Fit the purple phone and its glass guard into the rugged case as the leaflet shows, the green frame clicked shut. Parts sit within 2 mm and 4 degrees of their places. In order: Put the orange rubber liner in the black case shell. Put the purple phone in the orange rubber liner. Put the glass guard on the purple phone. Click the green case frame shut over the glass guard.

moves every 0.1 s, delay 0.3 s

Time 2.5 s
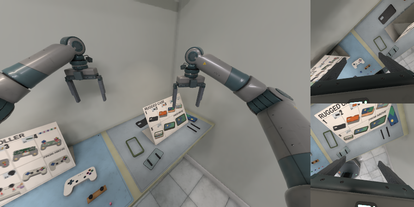C530 R544579378500600500599500512128e608549334 L412570378500600500599500512128e378540308 E493530

R500478498e498480501 L500478498e502480502
R500478499e498479501 L500478499e502479502
R500478499e499478501 L500478499e502478502
R501481499e499480501 L501481499e501479502
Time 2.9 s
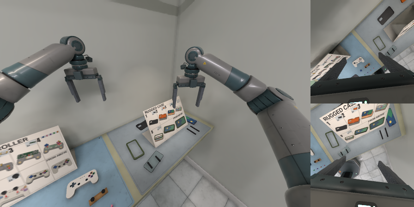C530 R544579378500600500599500512128e608549334 L412570378500600500599500512128e378539308 E493530

R501486498e499486501 L501486498
R500492498
L500496499
R500498499
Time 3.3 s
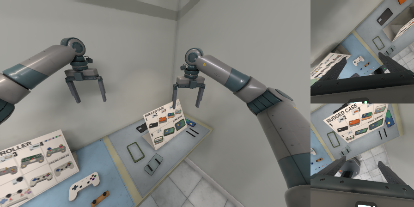C530 R545581378500600500599500512128e608550334 L412572378500600500599500512128e378541308 E493530

hold
hold
hold
E494508
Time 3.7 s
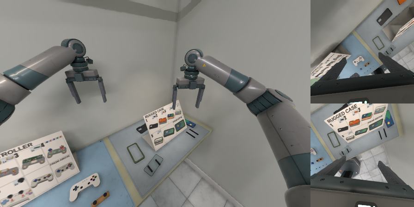C530 R545581378500600500599500512128e608550334 L412572378500600500599500512128e378540308 E493530

E476532
E452565
E430594
E420608
E425601
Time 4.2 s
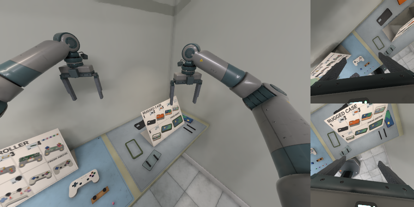C534 R538580380500600500599500517128e603548339 L405571374500600500599500517128e374539303 E491533

E445574
hold
hold
hold
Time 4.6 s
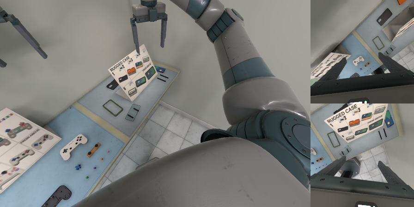C558 R489571389500600500589500546128e564540370 L365562342500600500589500546128e358530265 E473557

hold
hold
hold
hold
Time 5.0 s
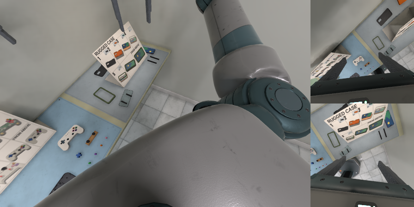C564 R478570389500600500585500553128e554538376 L357561333500600500585500553128e356529256 E468563

B502497503
B507490513
B513481526
B520472538
B527463549
B533456559
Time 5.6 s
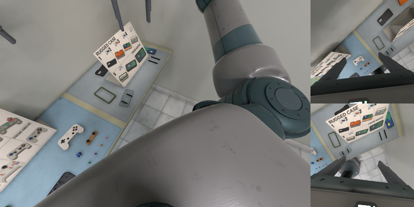C564 R478569389500600500585500553128e555538375 L357560334500600500585500553128e356529257 E468563

B537451567
B540448572
B542446575
B542446575
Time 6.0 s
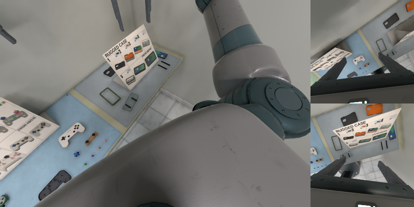C564 R478570389500600500585500553128e556538372 L357561334500600500585500553128e355529257 E468563

B541448573
B538451568
B533455561
B528462552
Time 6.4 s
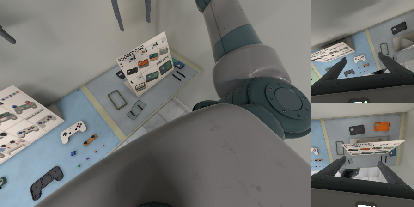C564 R478570389500600500585500553128e556538371 L357561333500600500585500553128e355529256 E468563

B522470542
B516479529
B508488516
hold
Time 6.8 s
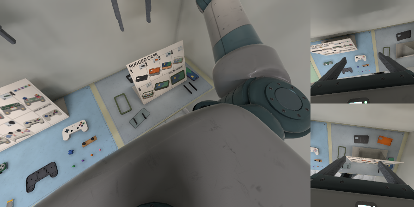C564 R478570388500600499585500553128e555538372 L357561333500600500585500553128e355529255 E468563

hold
hold
hold
hold
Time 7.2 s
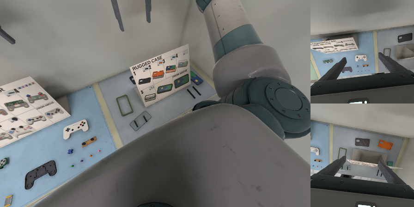C564 R478570388500600499585500553128e554538375 L357561333500600500585500553128e355529254 E468563

hold
L501499499
hold
hold
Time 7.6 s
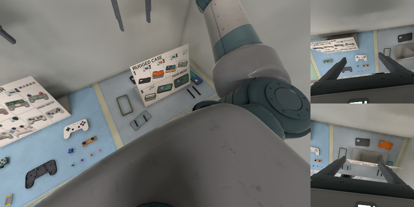C564 R478570389500600500585500553128e554538376 L357561333500600500585500552128e356529256 E468563

hold
hold
hold
R501501500500501500482
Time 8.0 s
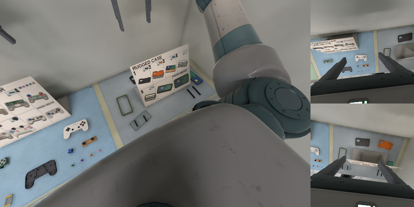C564 R478570389500600500585500553128e554538376 L357561333500600500585500553128e356529256 E468563

R502503500500503500500e501497500
R504507503500507500500e506493499
R505511505500511500500e511489498
R507516509500515500500e512491498
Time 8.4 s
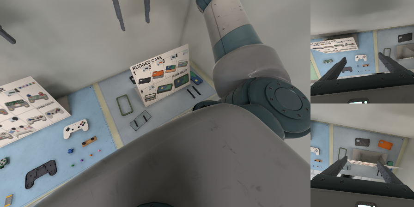C564 R478570389500600500585500552109e554538375 L357561333500600500585500553128e356529255 E468563

R509520511500519500500e514493498
R510524513500521500500e514494498
R510526513500522501500e514494498
R510526513501522501500e510496499
